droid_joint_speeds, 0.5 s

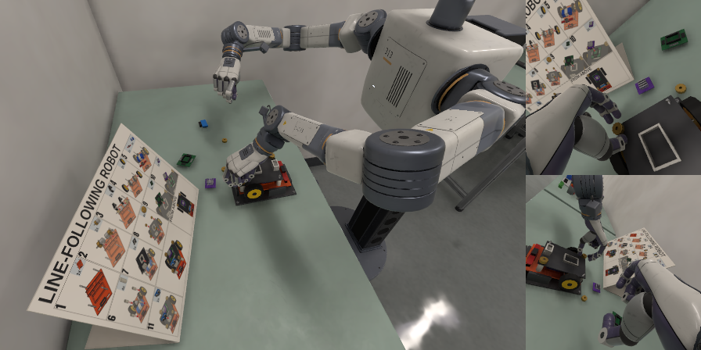R joints 48 59 -42 103 107 -59 -41, 537 -200 188, 12 31 -94, 35 87 34, 27, tips 17 18 106, 16 76 107, 6 44 74, -10 40 66, -22 39 59. L joints 97 25 -114 107 50 -67 98, 557 48 86, 0 -1 -100, -100 -2 0, 26, tips 17 -26 124, 24 -67 125, 6 -67 125, -10 -40 66, -21 -39 60. Torso joints 723. Base. Camera 646 549 657, -20 -65 -73, -97 25 4

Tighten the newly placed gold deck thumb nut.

[0.01, 0.00, 0.01, 0.01, -0.01, -0.01, 0.02, 0.72, 0.000, 0.000, 0.000, 0.000, 0.000, 0.000, 0.000, 0.000, 0.000, 0.000, 0.000, 0.000, 0.000, 0.000, 0.000, -0.17, -0.51, 0.23, -0.69, 0.68, -1.09, 1.39, 0.74, -0.003, -0.003, 0.000, 0.000, 0.000, 0.000, 0.000, 0.000, 0.000, 0.000, 0.000, 0.000, 0.000, 0.000, 0.000, -0.006, 0.000, 0.000, 0.000]
